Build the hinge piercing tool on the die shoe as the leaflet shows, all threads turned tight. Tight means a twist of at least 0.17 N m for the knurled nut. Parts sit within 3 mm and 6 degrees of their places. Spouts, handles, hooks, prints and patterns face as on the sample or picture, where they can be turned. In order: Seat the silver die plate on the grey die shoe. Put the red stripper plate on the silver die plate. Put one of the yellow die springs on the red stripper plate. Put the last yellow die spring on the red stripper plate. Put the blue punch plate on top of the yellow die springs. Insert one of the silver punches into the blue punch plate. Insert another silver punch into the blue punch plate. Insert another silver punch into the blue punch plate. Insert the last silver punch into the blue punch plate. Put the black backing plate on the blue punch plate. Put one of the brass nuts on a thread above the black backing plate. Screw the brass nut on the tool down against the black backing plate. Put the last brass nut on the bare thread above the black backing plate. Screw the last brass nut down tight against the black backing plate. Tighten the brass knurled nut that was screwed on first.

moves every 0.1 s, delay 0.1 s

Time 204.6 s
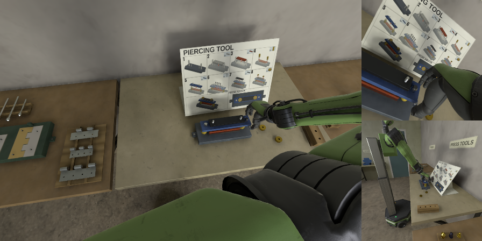C560 R581659347500600500498500600053t515508625i524576626m506576625r490540566e615552292

R541516499t500502500i500497500
R532512500t500510499i499493499m500493498r500500498
R521507500t500504500i500499500m500500499r500499500
R513504500501499500500t500511498i500496499m500496499r500500499
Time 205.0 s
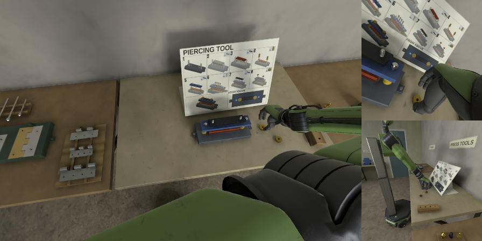C560 R597665347500600499501501600038t515518624i523571625m506571624r490540565e617558284

R506502500t499500500i500503500m500503501r500500501
Rt500499500
hold
hold
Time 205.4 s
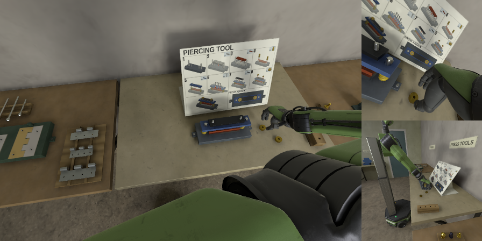C560 R599666347500600500500500600038t515520624i523574625m506574625r490540566e618560281

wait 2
R500502500e500501501
R500509500e500508501
R500517500e500516501
R499522500e500522500
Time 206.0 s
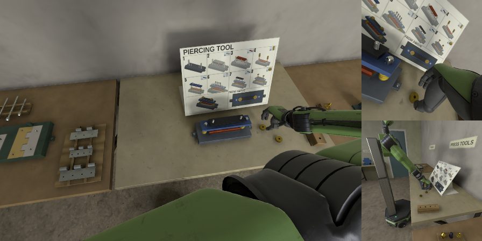C560 R599666347500600500500500600038t515520624i523574625m506574625r490540566e618560281

R499521501e500521501
R500515501e500515501
R500506500e500506501
hold
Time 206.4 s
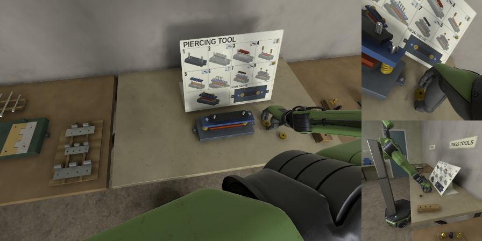C560 R599666347500600500500500600038t515520624i523574625m506574625r490540566e618560281

hold
hold
Rm500499500
Rt500505500i500496500m500495500
hold
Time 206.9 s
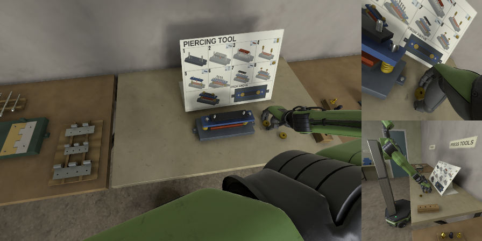C560 R599666347500600500500500600039t515520624i523574625m506574625r490540566e618560281

Ri500496500m500495500
Rt500503500i500496500m500495500
Rt500503500i500496500m500495500
Rt500503500i500496500m500495500
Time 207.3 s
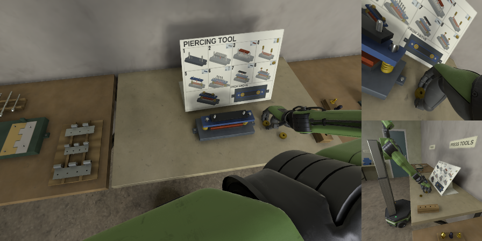C560 R599666347500600500500500600027t515525624i523568625m506566625r490540566e618560281

Rt500504500i500496500m500495500
Rt500499500i500496500m500501500
Rt500501500i500501500m500499500
Rt500505499i500499500m500497499r500500499
